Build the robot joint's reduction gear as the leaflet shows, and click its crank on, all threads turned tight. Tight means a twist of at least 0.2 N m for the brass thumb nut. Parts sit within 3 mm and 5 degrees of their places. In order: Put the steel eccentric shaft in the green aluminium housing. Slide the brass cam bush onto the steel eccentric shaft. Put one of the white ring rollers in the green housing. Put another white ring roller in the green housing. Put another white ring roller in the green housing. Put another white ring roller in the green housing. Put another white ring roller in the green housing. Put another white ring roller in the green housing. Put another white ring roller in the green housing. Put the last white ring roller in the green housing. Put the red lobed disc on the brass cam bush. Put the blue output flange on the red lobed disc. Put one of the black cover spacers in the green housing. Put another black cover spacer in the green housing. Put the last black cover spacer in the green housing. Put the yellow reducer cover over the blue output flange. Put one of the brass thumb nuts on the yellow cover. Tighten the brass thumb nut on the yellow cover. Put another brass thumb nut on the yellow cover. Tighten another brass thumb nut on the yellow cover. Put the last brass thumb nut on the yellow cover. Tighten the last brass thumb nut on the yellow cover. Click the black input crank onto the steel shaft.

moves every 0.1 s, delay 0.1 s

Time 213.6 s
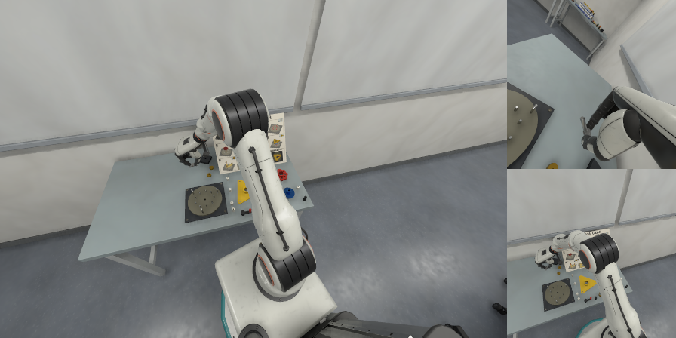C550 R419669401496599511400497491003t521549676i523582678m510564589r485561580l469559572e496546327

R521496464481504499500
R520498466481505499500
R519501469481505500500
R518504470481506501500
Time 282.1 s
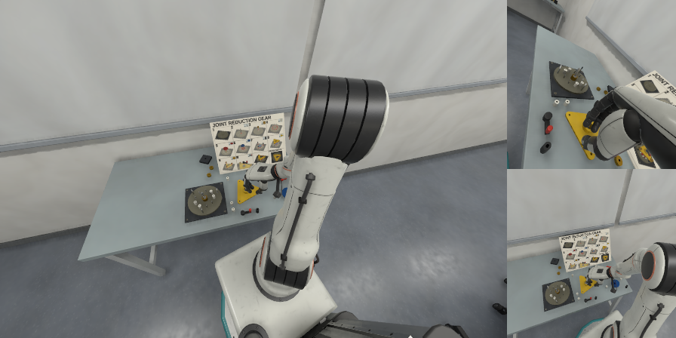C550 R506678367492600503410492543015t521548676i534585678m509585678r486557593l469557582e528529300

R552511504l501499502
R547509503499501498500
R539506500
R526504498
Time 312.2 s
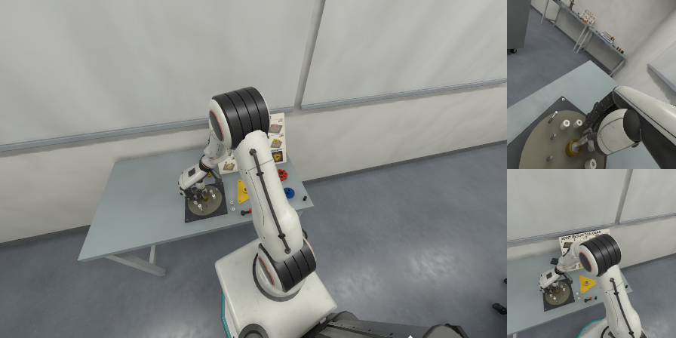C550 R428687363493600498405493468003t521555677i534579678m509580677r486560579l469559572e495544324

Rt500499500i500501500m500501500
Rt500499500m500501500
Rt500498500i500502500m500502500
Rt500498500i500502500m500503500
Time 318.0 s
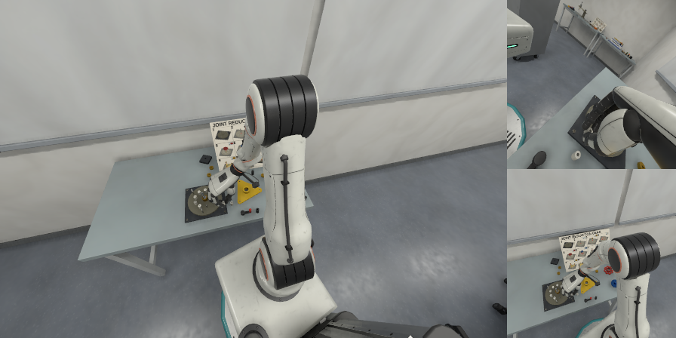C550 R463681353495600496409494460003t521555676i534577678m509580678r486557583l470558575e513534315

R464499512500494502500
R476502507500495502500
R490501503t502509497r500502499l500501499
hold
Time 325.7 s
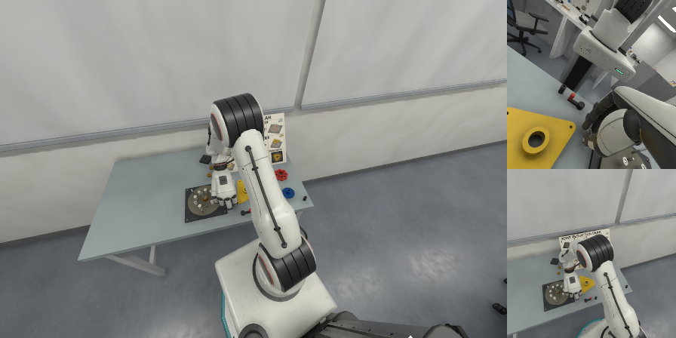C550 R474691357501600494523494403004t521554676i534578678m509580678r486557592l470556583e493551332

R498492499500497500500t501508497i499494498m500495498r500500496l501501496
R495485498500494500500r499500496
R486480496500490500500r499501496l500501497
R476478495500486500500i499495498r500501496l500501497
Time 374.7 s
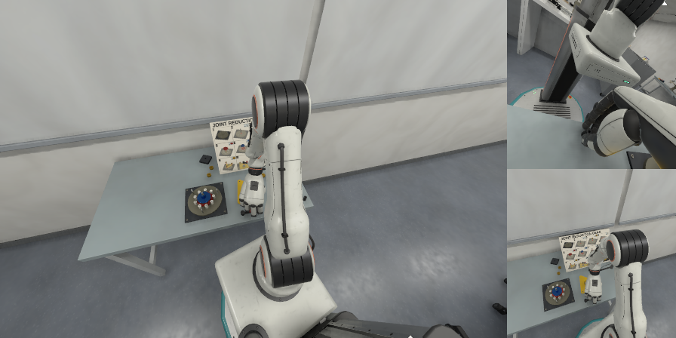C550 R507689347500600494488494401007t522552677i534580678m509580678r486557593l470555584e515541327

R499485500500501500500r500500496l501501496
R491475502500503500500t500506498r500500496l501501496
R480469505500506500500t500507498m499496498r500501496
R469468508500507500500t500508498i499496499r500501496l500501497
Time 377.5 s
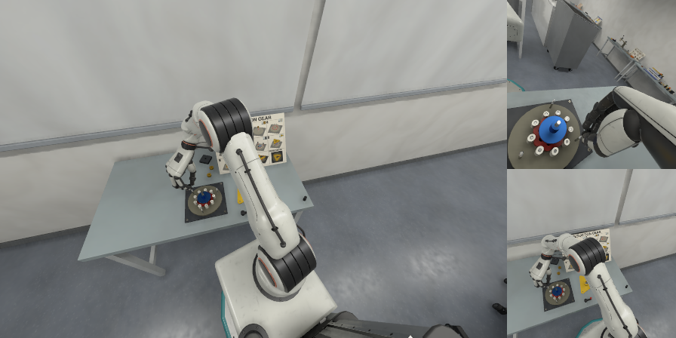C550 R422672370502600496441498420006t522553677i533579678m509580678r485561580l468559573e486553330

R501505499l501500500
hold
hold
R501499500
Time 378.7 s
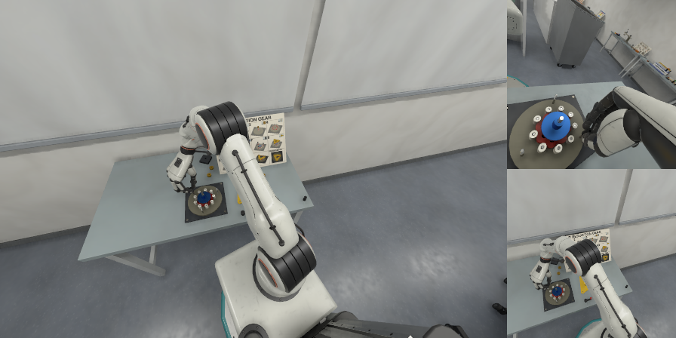C550 R422678370506600498441502420005t522553677i533579678m509580678r485561580l469559573e484556332

R501502499t500510497i499496499
hold
R500500499
R500498499
R500498498
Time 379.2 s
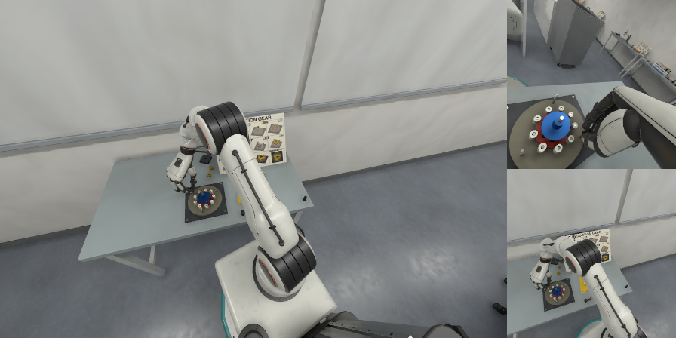C550 R422678370506600498441502420005t522553676i533579678m508579678r485561580l469559573e484556332

R501499498
R501499499
R501500501
R500501501t500506498i500497499m500498499
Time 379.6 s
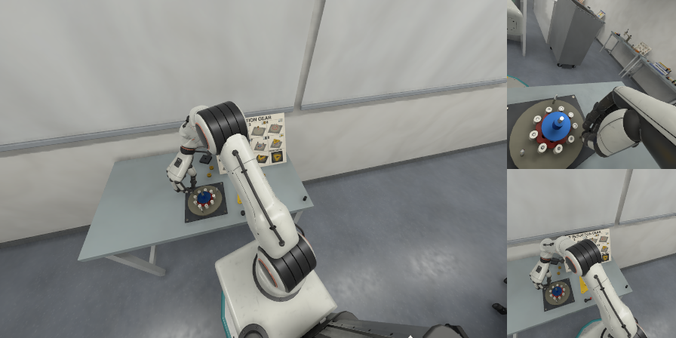C550 R422678370506600498441502420005t522553677i533579678m508579678r485561580l469559573e484556331

R500502499
Rt499507498i499496499
R501502499t499509498
Rt500510497m500497499
Ri499496498
Ri499495498
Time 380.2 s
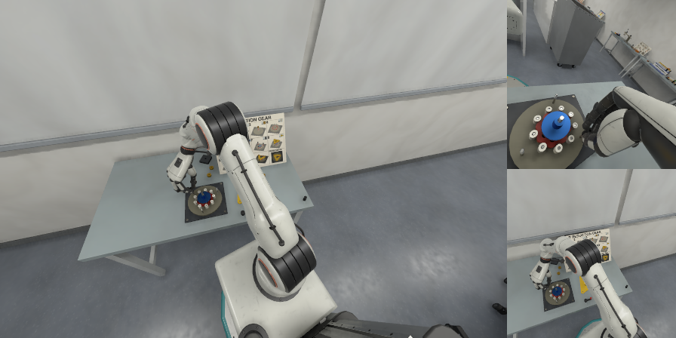C550 R422679370506600498441502420004t522553677i534579678m508579678r485561580l469559573e484556332

R500500499
R499498498
R500497498
R502498498
R502499499
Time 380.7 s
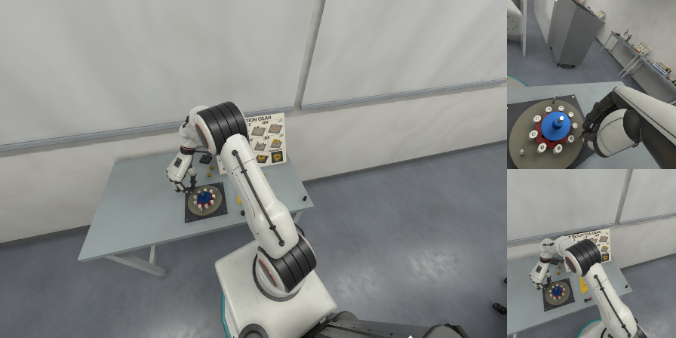C550 R422678370506600498441502420004t522553676i534578678m508579678r485561580l469559573e484556331

R501500502t500508498i499496499m500498499
R500501502t500506498i499497499m501499499
R500502499
R500502498t499507498i499495498m500497499
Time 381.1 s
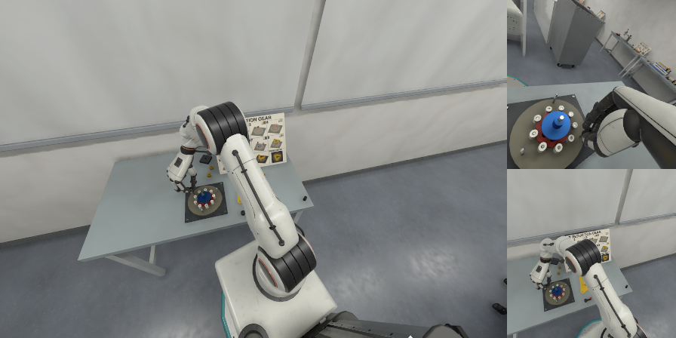C550 R422679370506600498441502420005t522553676i534579678m509580678r485561580l469559573e484556332

Rt499508498
Rt500510497
hold
hold
R501508499
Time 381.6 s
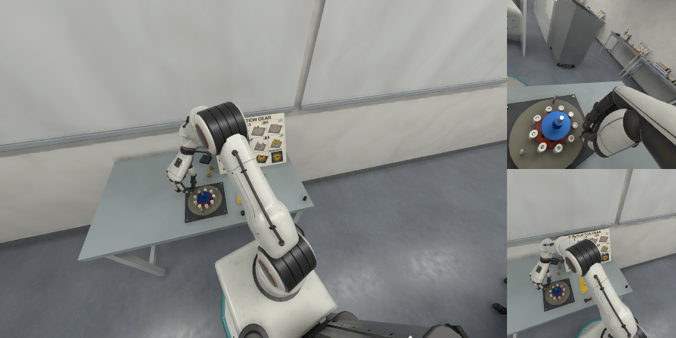C550 R422679370506600498441502420004t522553676i534578678m509579677r485561580l469559573e484556332

R501514499
R501515499
R500510499
R500505499
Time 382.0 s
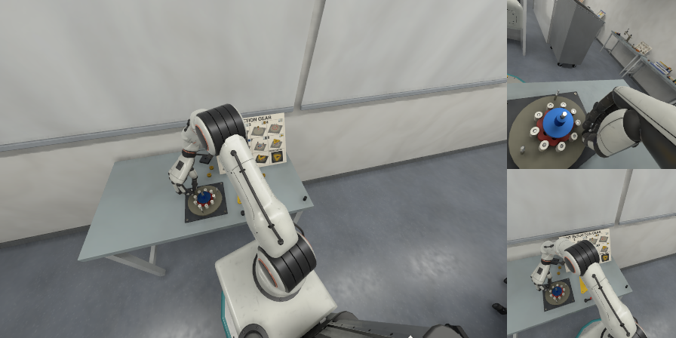C550 R422684370506600498441502420004t522553676i534579678m509579678r485561580l469559573e483558333

hold
R500499499500501500500
hold
R500499499500500500500
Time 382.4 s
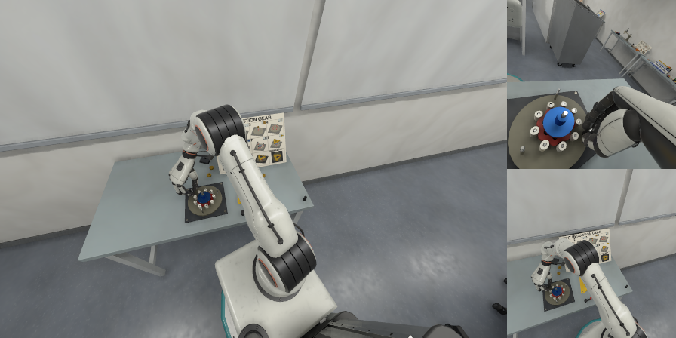C550 R422685370506600498440502420004t522553676i534579678m509579678r485561580l469559573e483559334

Rt500507498i499496499m500498499
Rt500502500i500499500m500499500
Rt500499500i500501500m500501500
Rt500499500i500502500m500502500
Rt500499500i500502500m500503500
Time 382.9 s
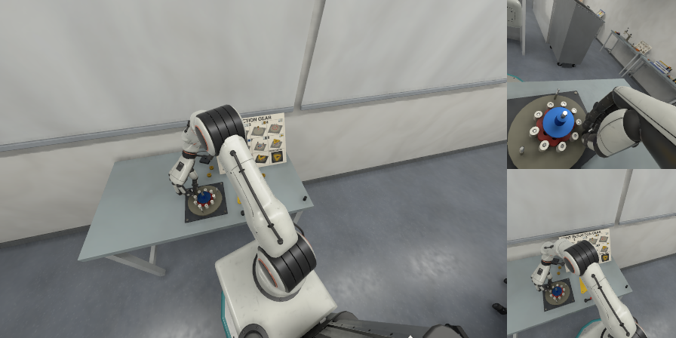C550 R422685370506600498440502420007t522551677i534579678m509579678r485561580l469559573e483559334

Rt500499500i500503500m500503500
Rt500495499i500506500m500506500r500499502l500499502
Rt500493499i500506500m500506500r500498506l500500504
Rt500496500r500499504l501499505
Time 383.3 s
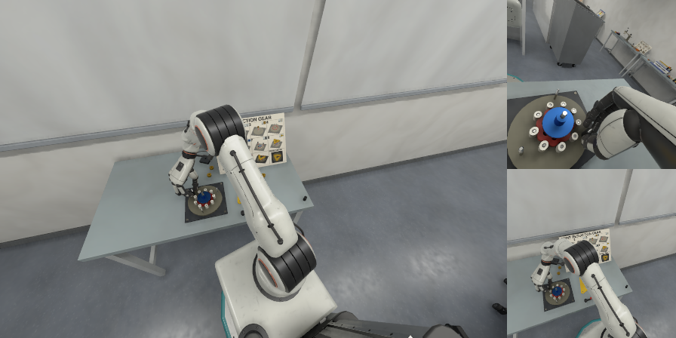C550 R422685370506600498440502420016t522548676i534585678m509585678r485560581l468559574e483559334

Rm500502500r500498509l502496506
R502497500i499501500l502497505
R501487500r500499506l501499505
R502475500r500500503l500500503
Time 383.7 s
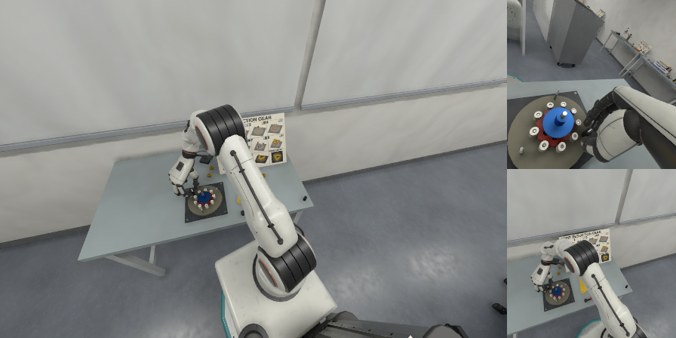C550 R422684370506600498440502420022t521545677i534588678m509588678r486557591l470555581e483559333

R505464499500501500500l500500503
R512458499500502500500r500500501
R525460499499504501500
R538468499499505501500
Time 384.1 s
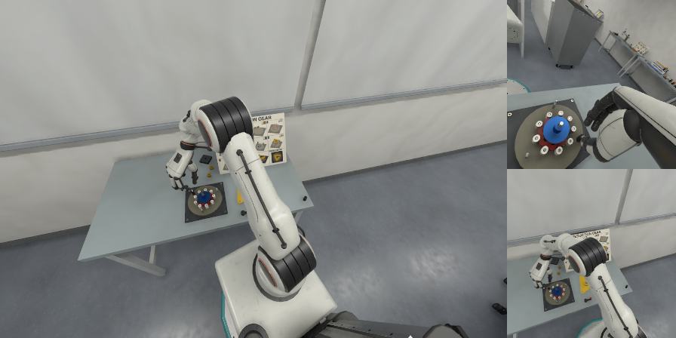C550 R427667370505600498438502422022t521545677i533588678m509588678r486557593l469555585e490549327

R547479498499505501500
R551486498499504501500
R553491498499504500500
R553494498499504500500
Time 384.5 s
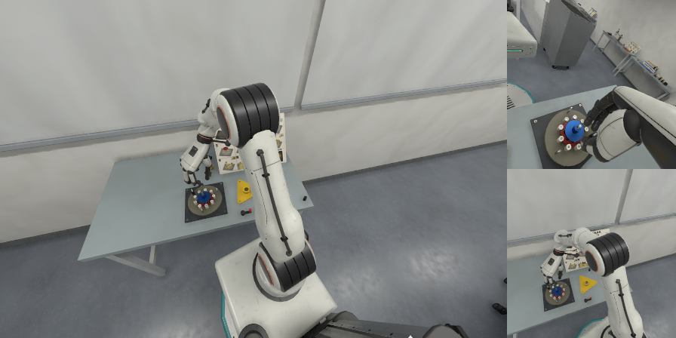C550 R447659370502600497432500427022t522545677i533588678m509588678r486557594l469555585e502540321

R552497497499503500500
R553499497499503499500
R553501498499503499500
R553502498499503499500
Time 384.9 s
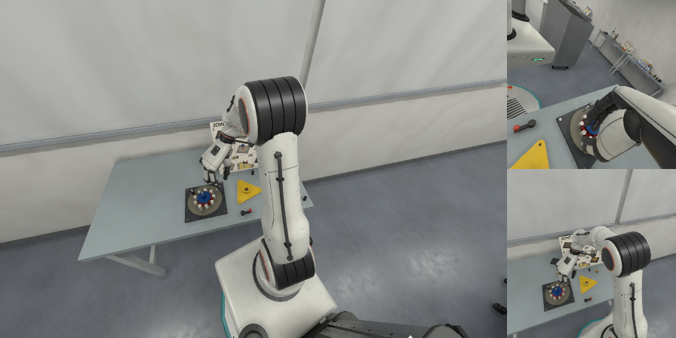C550 R467659369501600496429498430022t522545677i533588678m509588678r486557594l469555585e510536317

R553503498500504500500
R554505497500503500500
R553506497500503499500
R552506498500503499500
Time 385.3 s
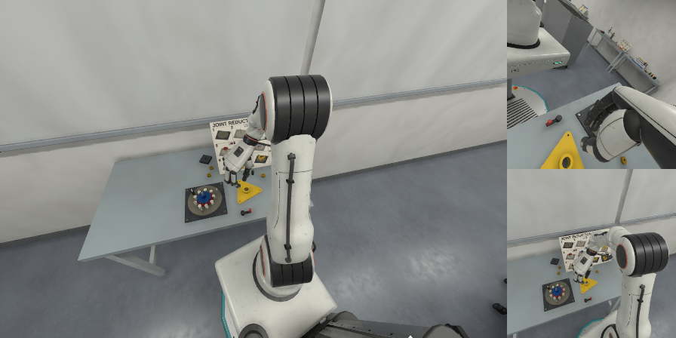C550 R489660368499600496425497434022t522545677i533588678m509588678r486557594l469555585e518534315

R551507498499503499500
R552508498499503499500
R552509497500503499500
R552509497500503499500
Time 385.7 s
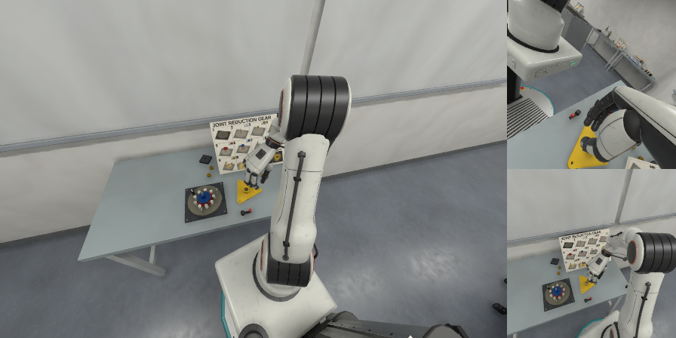C550 R511663368498600496422495438022t522545677i533588678m509588678r486557594l469555585e526535316

R551510497500503499500
R551511498500503499500
R551511498500503499500
R552512498500504499500
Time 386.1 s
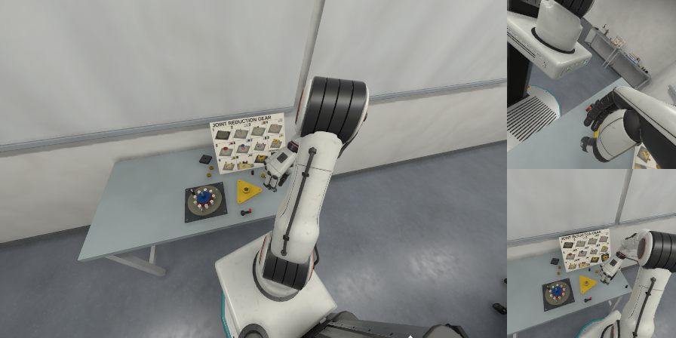C550 R533668367496600496419494442022t522545677i533588678m509588678r486557594l469555585e535537318

R551513498500504499500
R551514498500503499500
R548515498500504499500
R545517498500504500500
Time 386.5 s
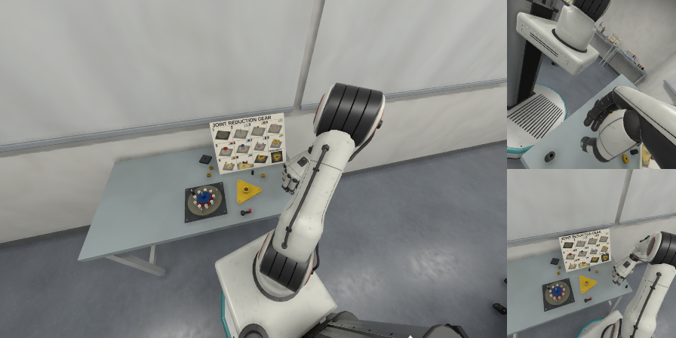C550 R555673367495600496416493447022t522545677i533588678m509588678r486557594l469555585e545542323

R537517498500504500500
R527517499501504499500
R514511499
hold
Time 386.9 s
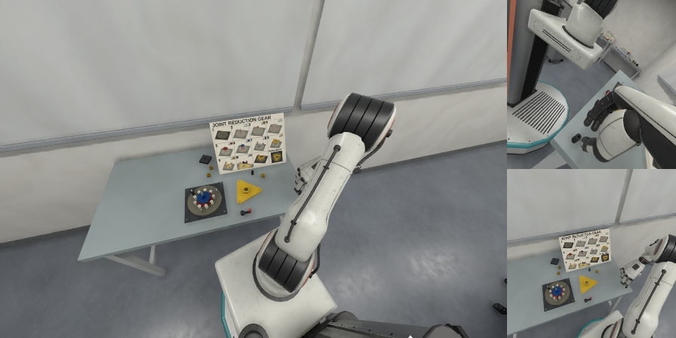C550 R568680366493600496412492453022t522545677i533588678m509588678r486557594l469555585e556548326

hold
R499499500500500499500
hold
R500501499
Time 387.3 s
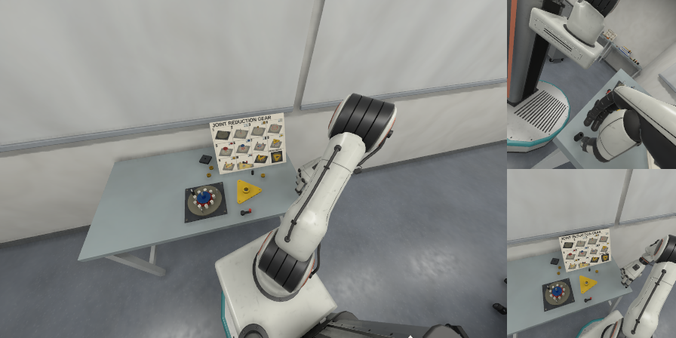C550 R569681366494600497412493453022t522545677i533588678m509588678r486557594l469555585e556548326

R500507498
R500513497
R500514497
R500512497
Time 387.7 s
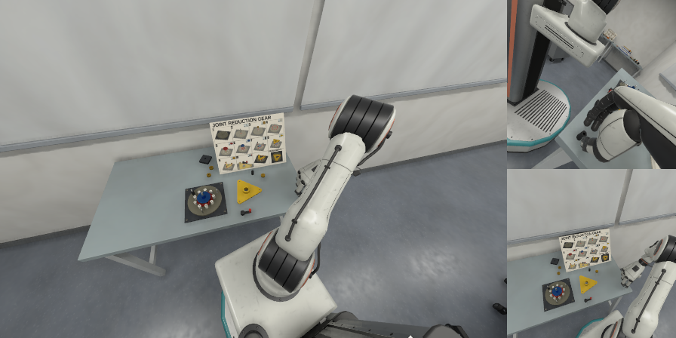C550 R569685365494600496412493453022t522545677i533588678m509588678r486557594l469555585e558551328

R500510498
R500508499
R499504500
R499501500
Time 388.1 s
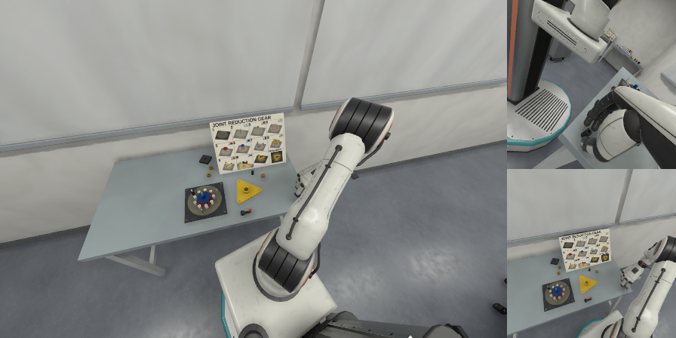C550 R569689365494600496412493453022t522545677i533588678m509588678r486557594l469555585e559552329

R499499499500500499500
hold
hold
hold
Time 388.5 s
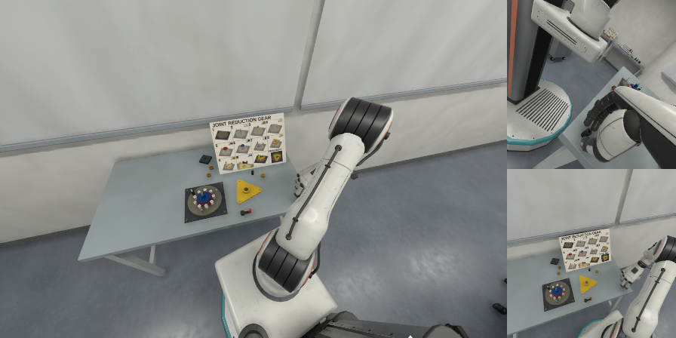C550 R569689365495600496412494453022t522545677i533588678m509588678r486557594l469555585e559552329

hold
R499500499
R498500499
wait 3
Rt500505500i500496500m500496500
hold
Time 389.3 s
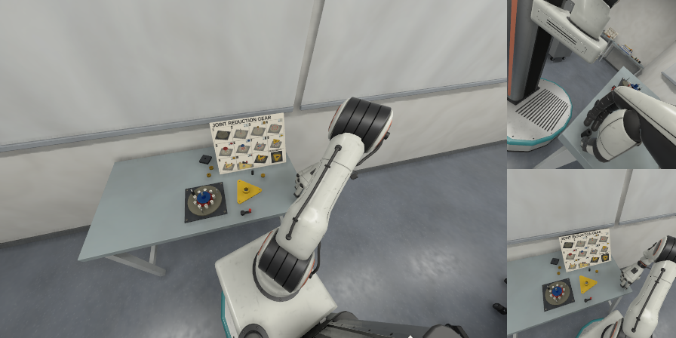C550 R569689365495600496412494453022t522545677i533588678m509588678r486557594l469555585e558552329

Rt500505500i500495500m500496500
Rt500505500i500495500m500496500
Rt500504500i500495500m500496500
Rt500505500i500495500m500495500
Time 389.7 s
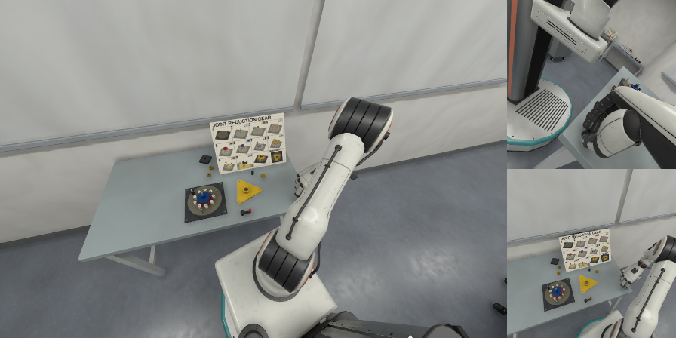C550 R569689365495600496412494453008t522552677i534581678m509581678r486557594l469555585e558552329

Rt499500500i500499500m500495500
Rt500504498i500499499m500499499l501500499
Rt501508497i499497498m500499498r500500497l501501497
Rr500500496l501501496
